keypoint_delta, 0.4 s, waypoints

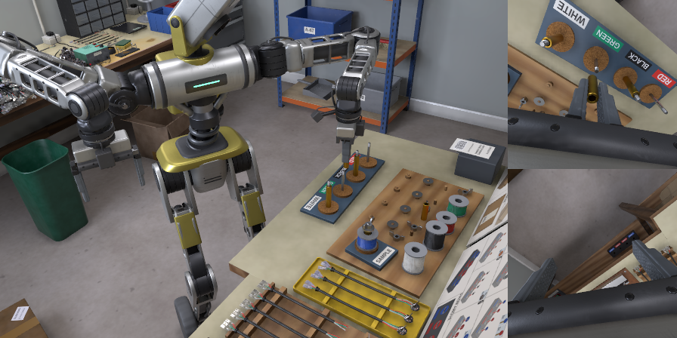R -347 577 806, 0 100 0, 92 0 40, 110. L 214 721 1095, 1 100 -1, 29 0 96, 14. Base. Camera 868, -4 56 83, 100 7 0

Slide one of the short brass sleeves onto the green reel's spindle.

R500500500 L495509507494500489502500515 B500500500
